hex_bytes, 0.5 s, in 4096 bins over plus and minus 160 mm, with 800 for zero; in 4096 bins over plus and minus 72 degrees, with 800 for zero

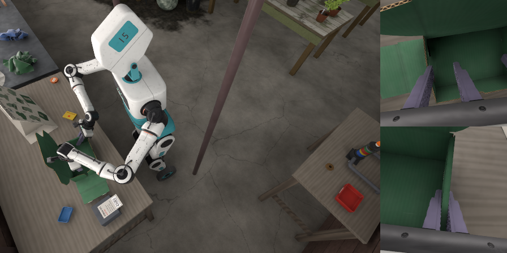R -623 1305 615, -51 80 -32, -53 0 85, 9. L -533 1204 420, -15 99 6, -52 -13 84, 41. Base. Camera 1329, 8 85 51, 100 -10 0

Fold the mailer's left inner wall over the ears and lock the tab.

800800800800800800F0C79023F8AB896785800876800800800
